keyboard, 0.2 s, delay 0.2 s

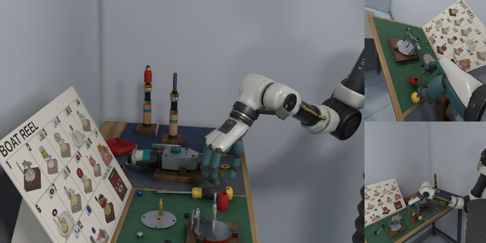R 116 453 987, 0 100 0, -82 0 -58, 39, tips 15 20 125, 24 74 125, 6 74 125, -10 40 66, -22 39 59. Base. Camera 1334, 1 31 95, 100 -4 0

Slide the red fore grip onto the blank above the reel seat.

-
